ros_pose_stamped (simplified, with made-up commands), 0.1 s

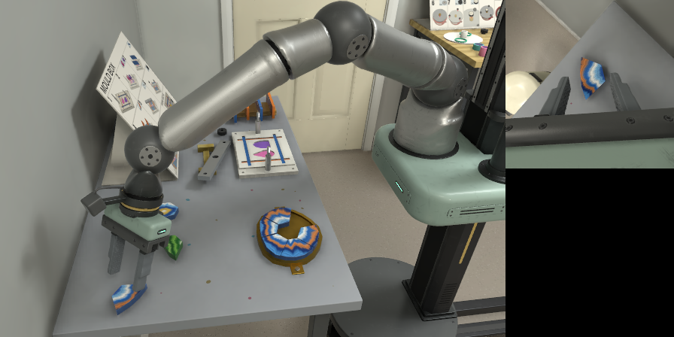R 723 329 57, 28 29 -92, 73 -68 1, 52. Camera 572 840 612, -10 -82 -57, -99 13 0
pose: {position: {x: 0.7229, y: 0.3291, z: 0.0567}, orientation: {x: -0.897, y: -0.392, z: -0.190, w: 0.079}}
gripper: {position: 0.0524}

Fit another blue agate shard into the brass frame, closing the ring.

pose: {position: {x: 0.7335, y: 0.3336, z: 0.0524}, orientation: {x: -0.893, y: -0.399, z: -0.191, w: 0.083}}
